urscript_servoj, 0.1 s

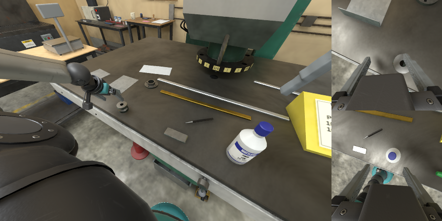R joints 111 46 -74 113 -68 98 -121, 352 -96 315, 16 21 -96, 25 -95 -16, 80. L joints 39 110 -69 118 61 -38 61, 310 503 64, 44 24 -87, 49 -87 1, 80. Torso joints 345. Camera 78 42 445, 58 37 -72, 53 -85 0
servoj([1.9383, 0.8109, -1.2904, 1.9688, -1.1919, 1.7027, -2.1203]) # right
rq_move(0) # right
servoj([0.6768, 1.9253, -1.2015, 2.0544, 1.0721, -0.6595, 1.0636]) # left
rq_move(0) # left
set_torso([0.345])

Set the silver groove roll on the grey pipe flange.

servoj([1.9380, 0.8080, -1.2916, 1.9654, -1.1930, 1.7026, -2.1208]) # right
servoj([0.6739, 1.8656, -1.2398, 2.0621, 0.9502, -0.6710, 1.1733]) # left
rq_move(16) # left
